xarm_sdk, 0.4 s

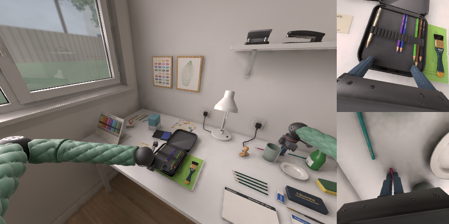R 887 -685 13, 3 11 -99, -95 31 0, 7. L 640 130 51, 52 -22 -83, -39 -92 0, 104. Base. Camera 151 10 640, 89 13 -43, 14 -99 0
right.set_servo_cartesian([886.7, -685.0, 13.0, 180.0, 6.4, -108.0])
right.set_gripper_position(51)
left.set_servo_cartesian([639.6, 130.4, 51.0, -180.0, -34.2, -22.9])
left.set_gripper_position(800)
base.move(0.0, 0.0, 0.0)

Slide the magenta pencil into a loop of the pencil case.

right.set_servo_cartesian([887.0, -685.3, 74.9, 180.0, 6.3, -108.0])
right.set_gripper_position(0)
left.set_servo_cartesian([640.6, 130.4, 40.8, -179.8, -33.5, -22.8])
